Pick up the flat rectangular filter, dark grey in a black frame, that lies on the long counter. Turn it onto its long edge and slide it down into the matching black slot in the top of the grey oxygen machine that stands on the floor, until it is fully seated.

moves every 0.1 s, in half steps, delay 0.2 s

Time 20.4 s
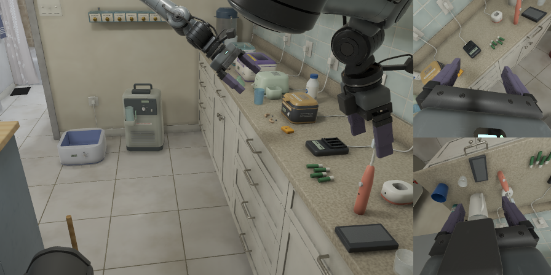C527 R583581404534594504489500599087e517503343 L535583516576561478446542428094e424505566

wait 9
R502506499 L500504500
R500514500e502510499 L500514500e500514500
R498524501e502522499 L500524500e500526500
R500532500e500534500 L499532498e500534500
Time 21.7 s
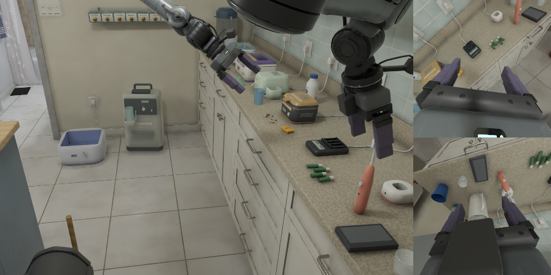C527 R583582404534594504489500599087e517504343 L535583516576561478446542428094e424506566

R502540499e500538500 L500540500e500538500
R500550500e500544500 L500550500e501546497
R500550500e498546501 L500550500e501548497
R500544500e500542500 L500544500e500542500
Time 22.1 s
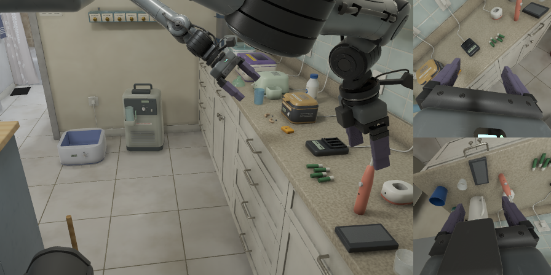C527 R583589404534594504489500599087e517510343 L535591516576561478446542428094e424513566

R500540500e500540500 L500540500e500540500
R500538500e500540500 L500540500e500540500
R500540500e500540500 L500542500e500540500
R500540500e500540500 L500538500e500538500
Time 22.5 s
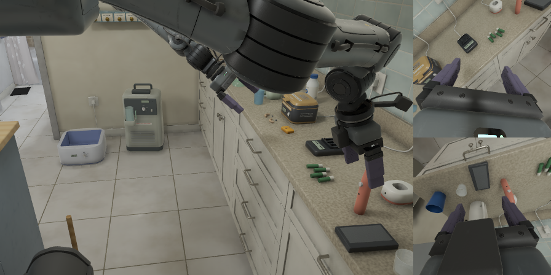C527 R583600404534594504489500599087e517520343 L535601516576561478446542428094e424523565

R500536500e500538500 L500536500e498536501
R500534500e500536500 L500536500e498536501
R500538500e500538500 L500538500e500538500
R500538500e500538500 L500538500e500538500
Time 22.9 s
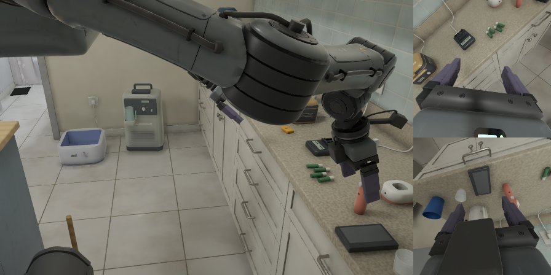C527 R583609404534594504489500599087e517529343 L535610515576561478446542428094e424532565

R500536500e500536500 L500536500e498536501
R500536500e500536500 L500536500e500536500
R500536500e500536500 L500536500e500536500
R500536500e500536500 L500536500e500536500
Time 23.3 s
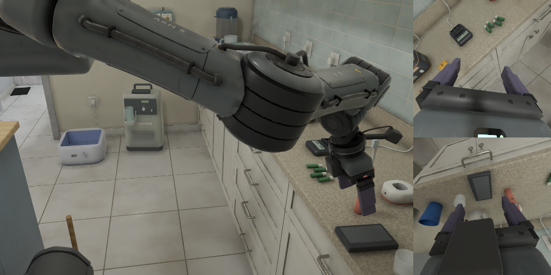C527 R583617404534594504489500599087e517537343 L535618515576561478446542428094e424540565

R500536500e500536500 L500536500e500536500
R500538500e500538500 L500536500e500536500
R500536500e500536500 L498536501e500536500
R500534500e500536500 L498536501e498536501
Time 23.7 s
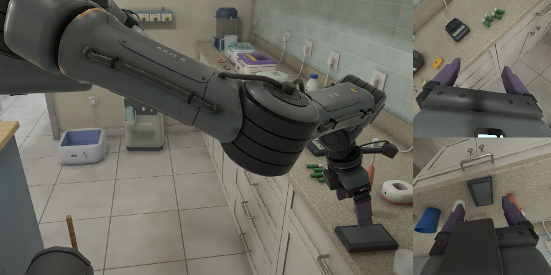C527 R583625404534594504489500599087e517545343 L535626515576561478446542428094e424548565

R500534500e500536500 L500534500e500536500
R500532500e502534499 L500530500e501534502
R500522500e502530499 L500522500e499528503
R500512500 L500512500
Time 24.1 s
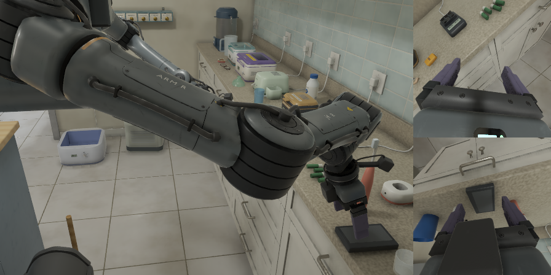C527 R583633404534594504489500599087e517554343 L535634516576561478446542428094e424556565

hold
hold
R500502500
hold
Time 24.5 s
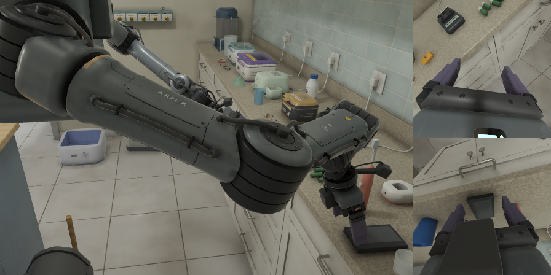C527 R583636404534594504489500599087e517557342 L535637516576561478446542428094e423560566

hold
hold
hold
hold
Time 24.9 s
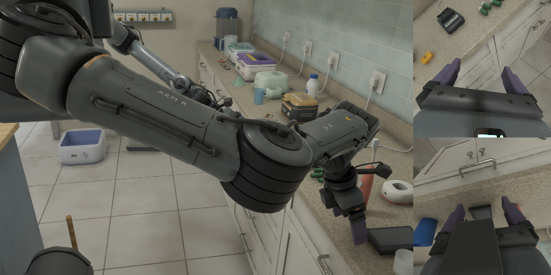C527 R583636404534594504489500599087e517557343 L535637516576561478446542428094e424560566

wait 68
R513500499
R529500498
R540500498
R546502497
R550502495
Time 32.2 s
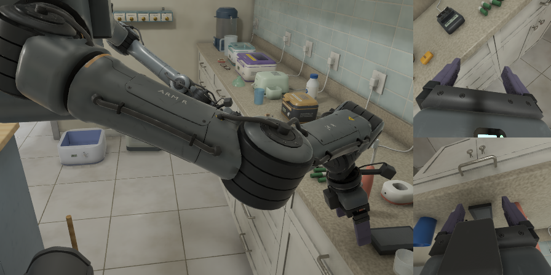C527 R586636404534594504489500599087e517557344 L535637516576561478446542428094e424560566

R550502495
R542510497
R531518499
R518526499500502500500
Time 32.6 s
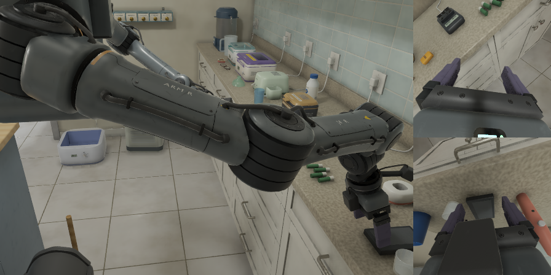C527 R597637403534594504489500599087e520555352 L535637516576561478446542428094e424560566

R509526500
R503524501
R502518499
R500510500
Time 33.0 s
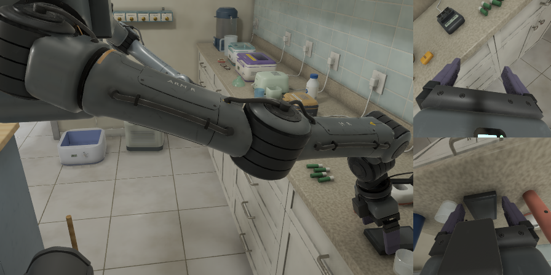C527 R602642403534594504490500599087e520556359 L535637516576561478446542428094e424560566

hold
hold
hold
hold
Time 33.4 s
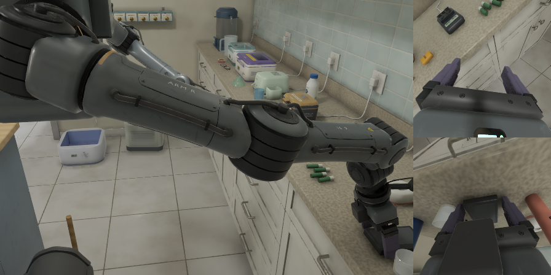C527 R602644403534594504490500599087e520557360 L535637516576561478446542428094e424560566

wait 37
R500500500500500500460 L500500500500500500460
R500500500500500500460 L500500500500500500460
R500500500500500500460 L500500500500500500460
hold
hold
R500500500500500500460 L500500500500500500469
R500500500500500500490
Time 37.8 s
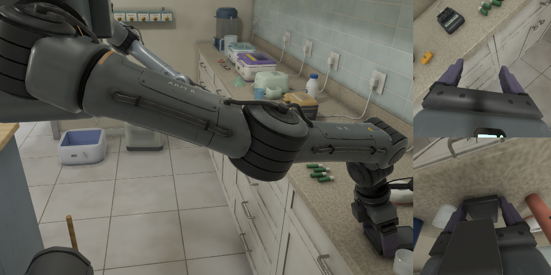C527 R602644403534594504490500599075e520557359 L535637516576561478446542428074e424560566

R500500500500500500490
R500500500500500500490
hold
Le509492504
hold
R497490499 L502500487492496502500e513494502
